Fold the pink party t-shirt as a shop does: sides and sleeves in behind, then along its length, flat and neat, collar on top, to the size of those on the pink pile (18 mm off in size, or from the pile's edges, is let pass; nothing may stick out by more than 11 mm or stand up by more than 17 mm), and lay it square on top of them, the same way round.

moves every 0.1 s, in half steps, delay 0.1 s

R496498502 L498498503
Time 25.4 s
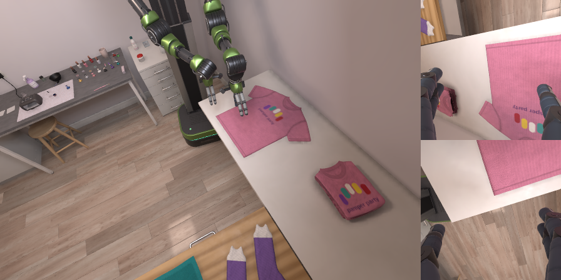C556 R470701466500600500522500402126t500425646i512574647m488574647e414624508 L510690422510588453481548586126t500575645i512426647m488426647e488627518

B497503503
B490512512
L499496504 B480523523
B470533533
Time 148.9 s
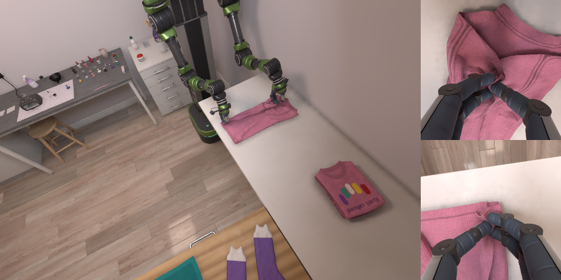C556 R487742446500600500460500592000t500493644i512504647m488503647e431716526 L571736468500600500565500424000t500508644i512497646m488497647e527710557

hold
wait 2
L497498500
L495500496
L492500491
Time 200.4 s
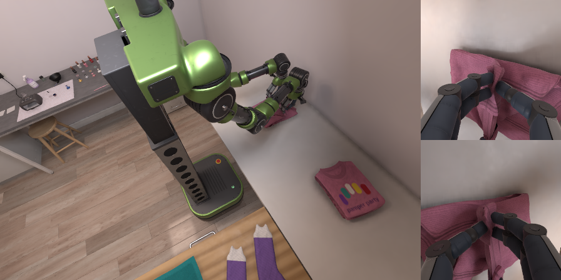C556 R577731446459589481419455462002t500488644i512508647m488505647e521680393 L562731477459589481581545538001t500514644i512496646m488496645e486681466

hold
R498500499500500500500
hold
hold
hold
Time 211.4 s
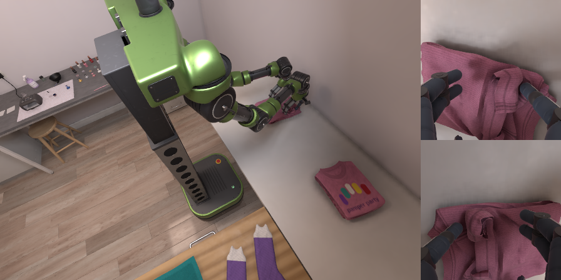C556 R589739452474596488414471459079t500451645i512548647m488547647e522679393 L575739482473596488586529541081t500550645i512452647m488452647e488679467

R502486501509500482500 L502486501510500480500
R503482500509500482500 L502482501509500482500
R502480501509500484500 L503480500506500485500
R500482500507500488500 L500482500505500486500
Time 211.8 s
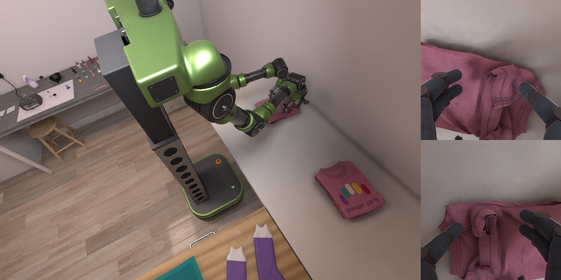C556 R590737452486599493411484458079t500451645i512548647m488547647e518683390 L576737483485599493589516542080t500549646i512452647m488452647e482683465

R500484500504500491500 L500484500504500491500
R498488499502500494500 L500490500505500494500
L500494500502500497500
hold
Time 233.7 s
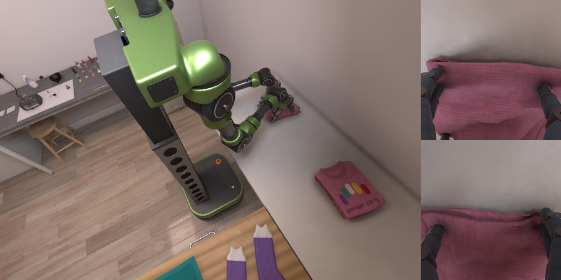C556 R577744447503600501409503459126t500425645i512575646m488574647e500692376 L564743478498600499592503540126t500575645i512426646m488426647e463692461

R500454500m500501500 L498456499502498497500
R500448500499500502500 L498452499
R503446500499498502500 L502448501
R509444502 L505448504
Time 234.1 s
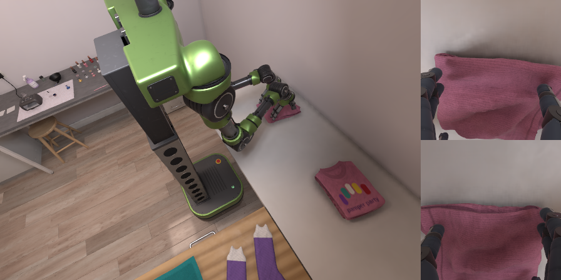C556 R577737447501600501408501460126t500425645i512574646m488574647e501692378 L564736478499600500591501541126t500575646i512426646m488426647e463692461

R513446502 L510448507
R518450503 L511450508500498500500
R520454503500498500500 L512454511
R520458503 L510458510
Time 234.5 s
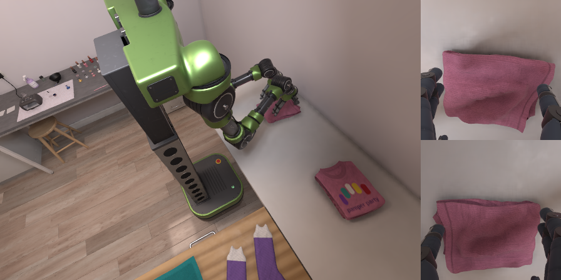C556 R579727448500600500409501459126t500425645i512574646m488574647e504691380 L566728479499600500591501541126t500575646i512426646m488426647e466691461

R518466503 L510464507
R513476502 L506474505
R509484502 L505484504
L502492501
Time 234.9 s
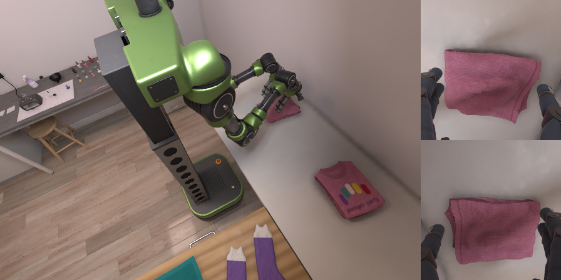C556 R583721448500600500409501458126t500425645i512574646m488574647e507689382 L568721481499600500591501542126t500575646i512426646m488426647e470689462

hold
hold
hold
R499494484500504500500
R502488467500510500500
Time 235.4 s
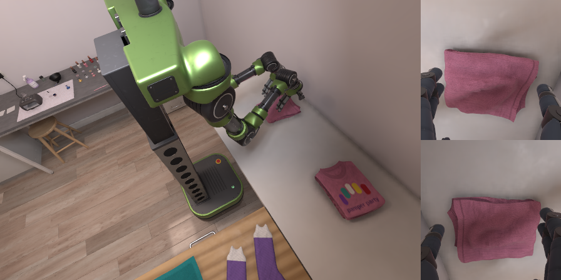C556 R583720448500600500409500458126t500425645i512574646m488574647e507689383 L568720481499600500591501542126t500575646i512426646m488426647e470689462

R506480445500516500500
R511474428500522500500
R514470411500528500500
R515468399500532500500
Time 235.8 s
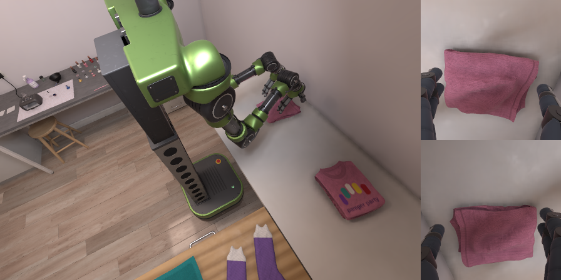C556 R584718441500600500406500466126t500425645i512574646m488574647e506690380 L568720481499600500591501542126t500575646i512426646m488426647e470689462

R515468394499536502500
R516466392499536502500
R513470392499536502500
R514472391498538499500
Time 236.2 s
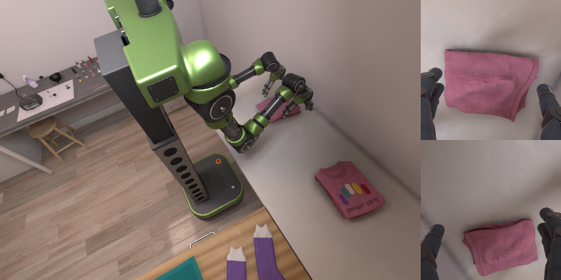C556 R587712423500600501401500486126t500425645i512574646m488574647e505692374 L568720481499600500591501542126t500575646i512426646m488426647e470689462

R513476392498540499500
R512480394499540502500
R511482396499542502500
R510484400499542502500
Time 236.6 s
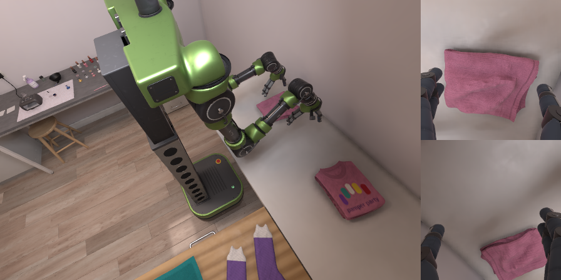C556 R590709406500600501400500506126t500425645i512574646m488574647e504693370 L568720481499600500591501542126t500575646i512426646m488426647e470689462

R509486402498544499500
R507486403498542499500
R506488405498544499500
R506488405497544500500
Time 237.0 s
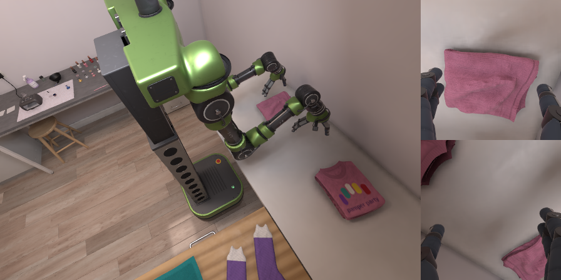C556 R592706387500600501406500534126t500425645i512574646m488574647e505693366 L568720481499600500591501542126t500575646i512426646m488426647e470689462

R505490406499544502500
R505490409499542502500
R504490411500542500500
R503492412498542499500
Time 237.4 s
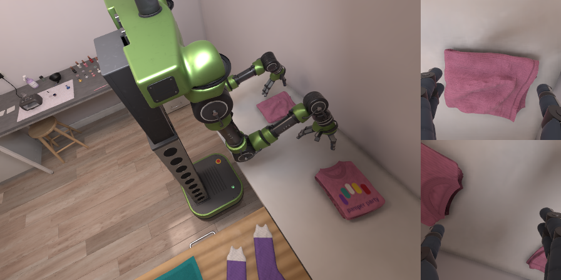C556 R593704371499600501418499557126t500425645i512574646m488574647e507693363 L568720481499600500591501542126t500575646i512426646m488426647e470689462

R501494418498542499500
R501494426497538500500
R500496440497530500500
R499498457499522502500
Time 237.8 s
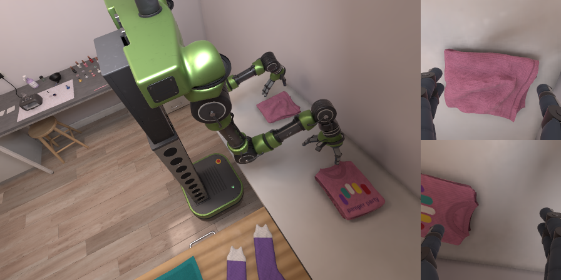C556 R594703356500600501435499576126t500425645i512574646m488574647e509692361 L568720481499600500591501542126t500575646i512426646m488426647e470689462

R498498476
R498498489500506500500
hold
R497498500
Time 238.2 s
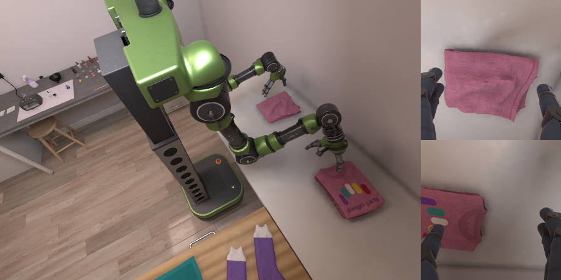C556 R594703350499600501443499582126t500425645i512574646m488574647e510692360 L568720481499600500591501542126t500575646i512426646m488426647e470689462

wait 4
R496498502
hold
hold
hold
R503498490500502500500
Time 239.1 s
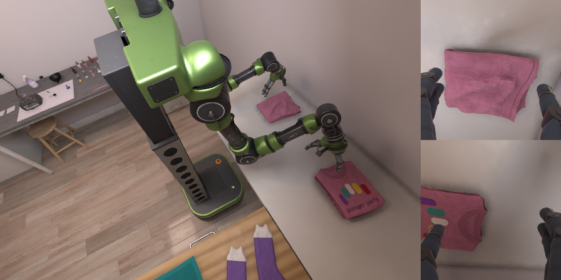C556 R594703350499600500443499582126t500425645i512574646m488574647e510692360 L568720481499600500591501542126t500575646i512426646m488426647e470689462

R507498478498506499500
R513498460498510499500
R518498446498512499500
R522496434500516500500
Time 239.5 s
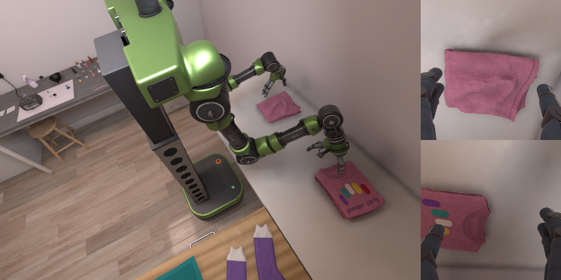C556 R595703347500600500445500584126t500425645i512574646m488574647e511691359 L568720481499600500591501542126t500575646i512426646m488426647e470689462

R525498426500516500500
R527496423500518500500
R529498422498518499500
R525496426498518499500
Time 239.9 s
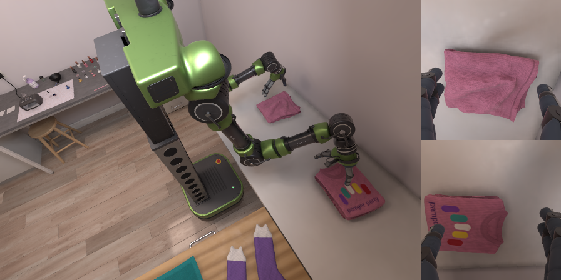C556 R600703335499600500453499588126t500425645i512574646m488574647e516690355 L568720481499600500591501542126t500575646i512426646m488426647e470689462

R523496432498516499500
R518496446498512499500
R513496460498510499500
R507498478
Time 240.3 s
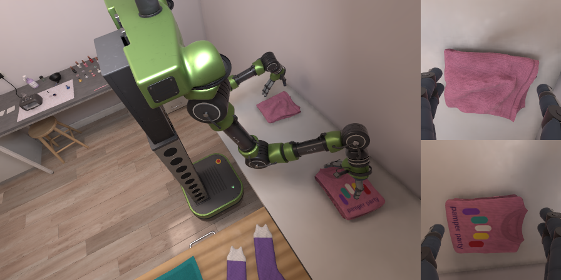C556 R604703324500600500461500592126t500425645i512574646m488574647e522687351 L568720481499600500591501542126t500575646i512426646m488426647e470689462

hold
hold
hold
R494496515501496498500t500505500i500495500m500496499 Lt500496500i500505500m500504500
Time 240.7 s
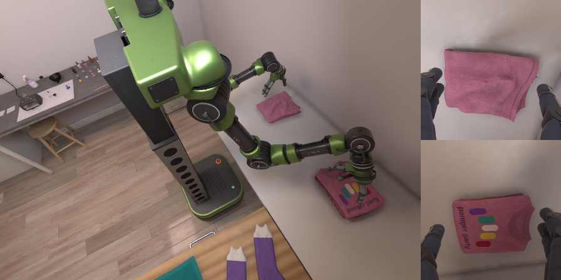C556 R605703320500600500465500594126t500425645i512574646m488574647e523686350 L568720481499600500591501542126t500575646i512426646m488426647e470689462

R493498532501490498500t500513500i500487500m500488499 L499500502t500488500i500513500m500512500
R489498554500484500500t500513500i500488500 Li500512500m500512500
R488500573500478500500t500512500i500489500m500489500 L500502503t500490499i500512500m500511500
R485500591500472500500t500512500i500489500m500488500 L503502502t500490499i500512500m500511500
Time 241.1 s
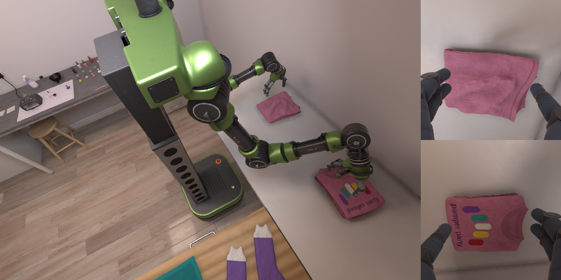C556 R605703326500600500459500591108t500437645i512562647m488562646e522687352 L568721481499600500591501542109t500564646i512438647m488438647e470689462

R486500602500470500500t500513500i500488500m500488500 L505502504500500503500t500489500i500512500m500511500
R485500606500468500500t500512500i500489500m500488500 L506502505t500488500i500512500m500511500
R487502608500468500500t500512500i500488500m500488500 L506502505t500488500i500512500m500511500
R487504608501466498500t500512500i500488500m500488500 L506504505500502500500t500489500i500512500m500511500
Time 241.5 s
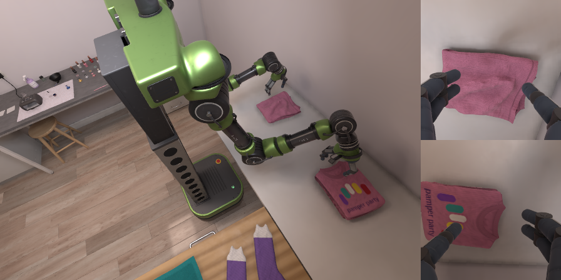C556 R603703343500600499443501582080t500451645i512549647m488549647e517689357 L570721481498600500591502542083t500551646i512452647m488450647e472688463

R487504608503466500500t500505500i500489500m500490500 L506504505t500489500i500505500m500511500
R489504609503466500500t500505500i500495500m500495500 L508504506499502502500t500495500i500505500m500505500
R489504609502466501500t500503500 L508504506t500495500i500503500m500504500
R491504608500466500500t500512498i500493499m500493499 L509504504t500493499i500507499m500505499
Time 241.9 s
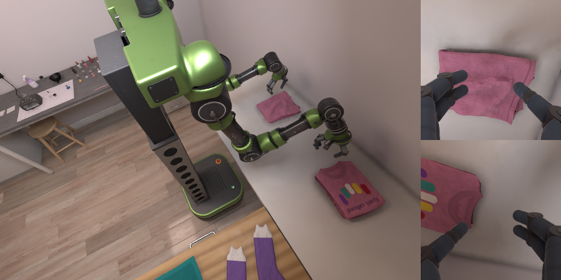C556 R601704359500600500429500571062t500459645i512539647m488539647e514690362 L571722482497600500591502541063t500541646i512460647m488461647e473688463

R491506608500466500500t500503500i500497500m500497500 L511504506t500498500i500502500m500502500
R493508607502464501500t500499500i500499500m500499500 L511504506499502502500
R493510607502462501500t500495501i500502500 L511504506
R495512606500460503500m500502500 L511504506
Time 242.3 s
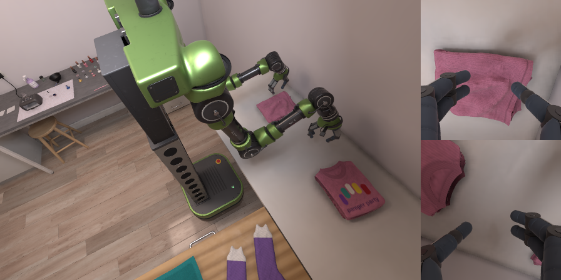C556 R600706381500600500415500552054t500464645i512536647m488536646e512691367 L573723483496600499591504540057t500538646i512464647m488463647e475687464

R497514608502460504500 L512504507499500502500
R498516606502460504500 L514504508499500502500
R498520606502460504500 L516504509499502502500
R501522606500460503500 L516506509499502502500
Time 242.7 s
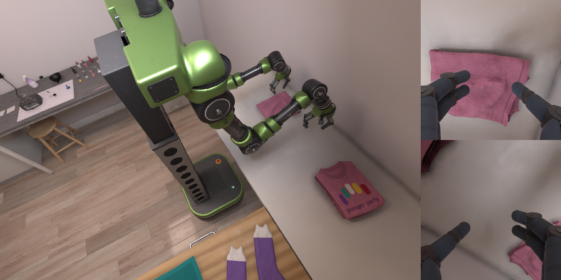C556 R600708399497600500405498530057t500462645i512537646m488537646e513690371 L576724484495600498591505540058t500538646i512463647m488463647e478685464

R501524606500460503500 L517506508499502502500
R502526604500460503500 L517506508
R501528603503460502500 L517508508499502502500
R499532602503460502500 L518508509
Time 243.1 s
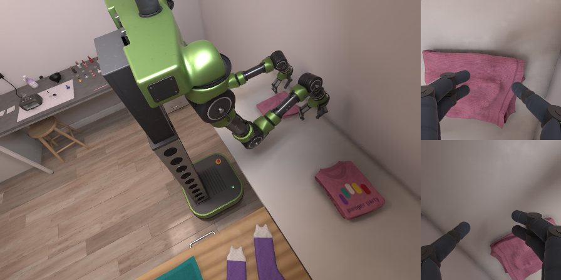C556 R601713417495600498400496507058t500462646i512537646m488537646e516688377 L579726486494600498592507539058t500538646i512463647m488463647e482683465

R500534600500460503500 L518510509500502503500
R499538599500462503500 L518512509
R499540599502466504500 L518514509499500504500
R498548593502472504500 L518522509498500503500
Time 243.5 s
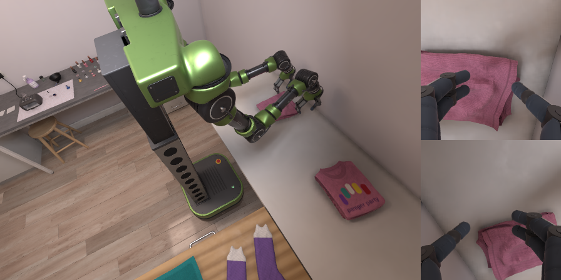C556 R601720435494600497402493483058t500462646i512537646m488537646e519685384 L583728487492600498592508538058t500538646i512463647m488463647e485681466

R499554589501476506500 L518526509498502503500
R497558580501480506500 L518530509498502503500
R497556570501484506500 L517528508
R497548555502486504500 L512524507499500502500
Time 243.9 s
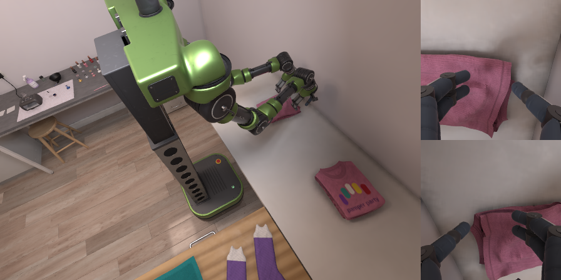C556 R601729450490599496405490469058t500462646i512537646m488537646e523680391 L586733489489599496592511537058t500538646i512463647m488463647e490678468

R497536538500490503500 L508518503
R497520520 L504508501
hold
R498500503 L498500499
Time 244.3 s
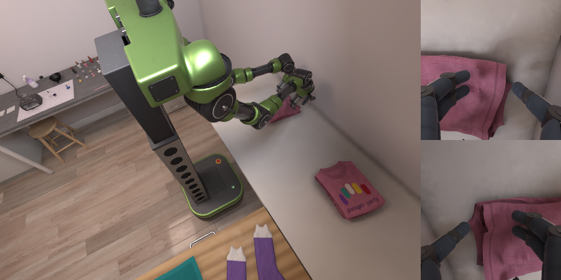C556 R601735457489599495408488464058t500462646i512537646m488537646e525676396 L588736490489599496592512537058t500538646i512463647m488463647e493675469

hold
hold
R498502499 L498502499
R498508499 L498508499500502500500
R500516497 L498514499
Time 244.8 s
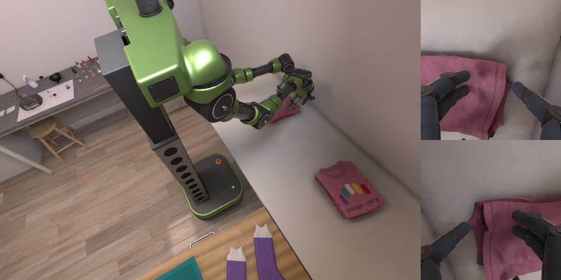C556 R601735457489599495408488464058t500462646i512537646m488537646e525676396 L588736490489599496592512537058t500538646i512463647m488463647e493675469

R500522497 L498520499
R498526499 L498526499
R498530499 L497528498
R498530499 L497528498
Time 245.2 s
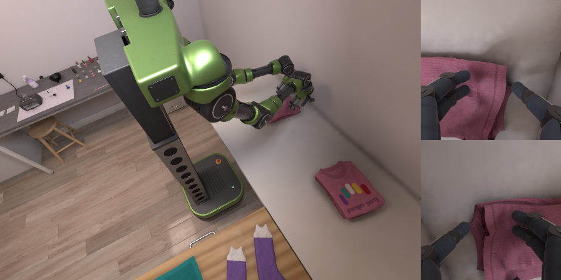C556 R601739457489599495408488464058t500462646i512537646m488537646e526676396 L588740490489599496592512536058t500538646i512463647m488463647e493675469

R498528499503498500500 L497526498
R497522498 L498522499
R497516498 L498514499
R498508499500500500500 L498508499
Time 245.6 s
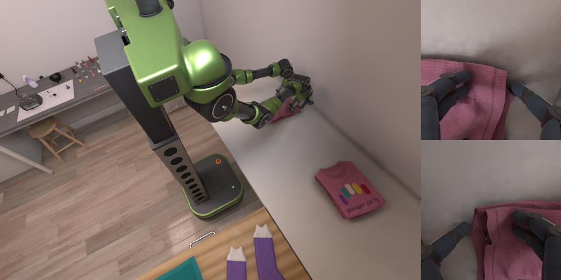C556 R601744457489599496408488463058t500462646i512537646m488537646e526676396 L588745490489599496592512536058t500538646i512463647m488463647e493675469

hold
R498500499
L498500499
hold
Li500499500
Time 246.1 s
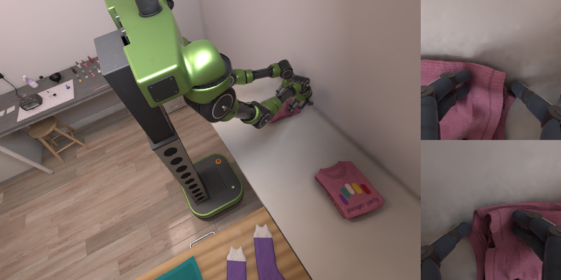C556 R601745457489599496408488463058t500462646i512537646m488537646e526676396 L588746490489599496592512536058t500538646i512463647m488462647e494674469

R498502499m500500501 L498502499m500501500
Ri500500501 L498504499
R498504499 Lm500501499
L497506498499500502500
R497506498
Lm500502500
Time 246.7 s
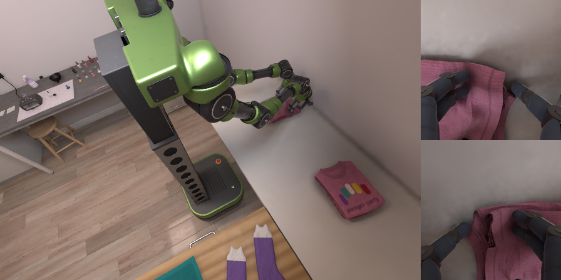C556 R601746457489599496408488463058t500462645i512537647m488537647e526675396 L588746489489599496592512536058t500538646i512463647m488462646e494674469

Rt500499500 Lt500501500
hold
Ri500500499
hold
Rm500500499 L497506498m500502501
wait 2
Rt500505500i500495500m500495500 Lt500495500i500505500m500506500
Lm500505500
Li500505500m500505500
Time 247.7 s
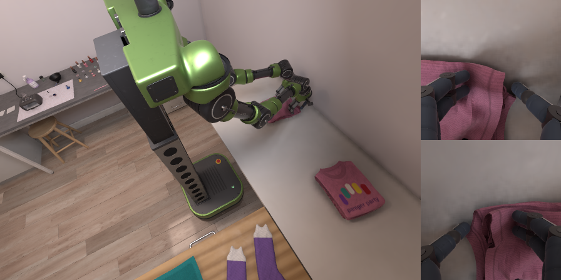C556 R601746457489599496408489463057t500462645i512537646m488537646e526676396 L588746489489599496592512536057t500538645i512463647m488463647e494674469

Rt500505500i500495500m500496500 L496506499t500495500i500505500m500505500
Rt500505500m500496500 Lt500495500i500505500m500505500
R498506499i500495500m500496500 L496506499i500505500m500505500
R498506499t500505500i500495500m500496500 Lt500496500i500505500m500506500
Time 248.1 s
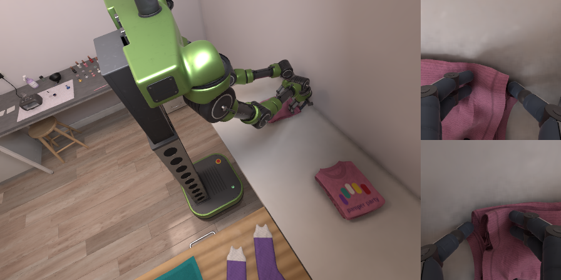C556 R601746457489599496408488463049t500467645i512533646m488534646e526676396 L588746489488599496592512536049t500533645i512468647m488466647e495674469

Rt500504500 Lt500496500i500505500
Rt500504500i500495500m500496500 Lt500496500i500505500m500506500
Rt500504500m500500501 Lt500496501i500505500
Rt500504500i500495500m500501501 Lt500496501i500506500m500506500
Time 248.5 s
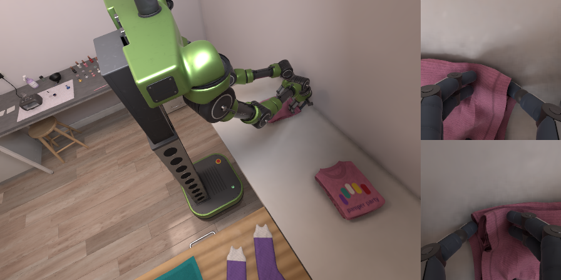C556 R601746457489599496408488463041t500473645i512530646m488531646e526675396 L588746489488599495592513536040t500527645i512472647m488469647e495674469

Rt500504500 L497508500t500495500
Rt500504500i500495500 L497508500t500494500i500506500m500506500
Rt500504500i500495500 Lt500494500i500506500m500506500
Rt500504500i500495500 L497506500t500494500i500506500
